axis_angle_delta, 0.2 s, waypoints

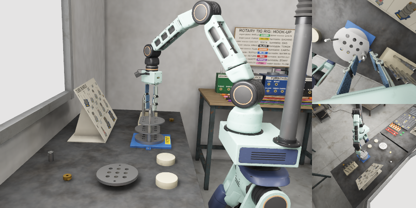R 409 -340 1025, -1 0 -100, 70 -71 0, 44. Base. Camera 372 1029 1360, 1 -97 -23, -100 -2 4

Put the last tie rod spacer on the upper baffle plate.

position: 1.6 1.4 1.5; rotation: 0.68 -0.69 0.24 0.6; gripper: 4.5
base: 0.0 0.0 0.0
